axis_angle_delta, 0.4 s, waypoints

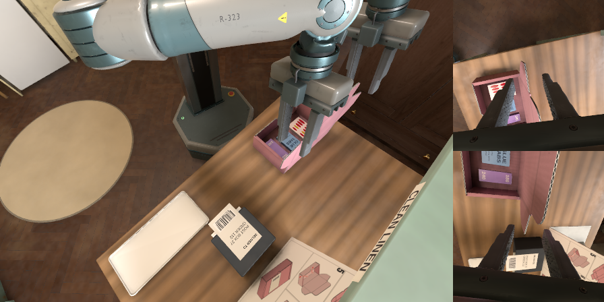R 740 -94 218, 25 -13 -96, 96 17 23, 50. L 695 151 218, 21 9 -97, 96 17 23, 50. Base. Camera 870 -313 633, -41 18 -89, 51 86 -6

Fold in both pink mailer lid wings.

right position: 0.3 0.1 -4.8; rotation: -0.23 0.97 0.00 9.0; gripper: 0.0
left position: 0.1 0.2 -4.6; rotation: -0.19 0.98 0.00 8.6; gripper: 0.0
base: 0.0 -0.1 0.0
